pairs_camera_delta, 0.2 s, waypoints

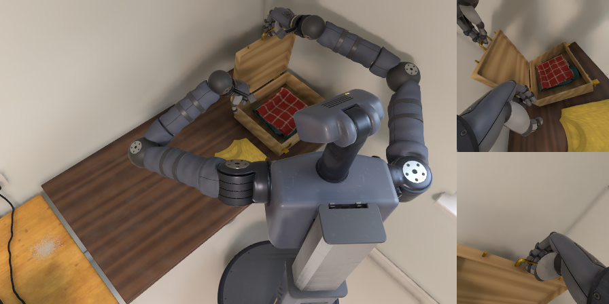R 141 -431 1399, -33 22 92, -41 -91 7, 2, tips 14 36 124, 21 52 125, 4 54 126, -13 60 122, -28 51 109. L 38 -162 1383, -3 57 82, -53 69 -49, 34, tips 15 -22 124, 21 -72 125, 4 -72 125, -13 -72 122, -28 -74 109. Base. Camera 1266, 4 -57 -82

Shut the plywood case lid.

R: position x=+11 y=+10 z=-10 rotation rx=+0.8 ry=-0.5 rz=+0.3 grip=-2 thumb thumb_x=+2 thumb_y=+14 thumb_z=-5 index index_x=+0 index_y=-2 index_z=-1 middle middle_x=+0 middle_y=-6 middle_z=-3 ring ring_x=+1 ring_y=-1 ring_z=-1 little little_x=+0 little_y=+0 little_z=+0 | L: position x=+0 y=+1 z=-1 rotation rx=+0.1 ry=+0.0 rz=+0.0 thumb thumb_x=+0 thumb_y=+0 thumb_z=+0 index index_x=+0 index_y=+0 index_z=+0 middle middle_x=+0 middle_y=+0 middle_z=+0 ring ring_x=+0 ring_y=+0 ring_z=+1 little little_x=+0 little_y=+0 little_z=+0 | base forward=+0 left=+0 turn_left=+0.0
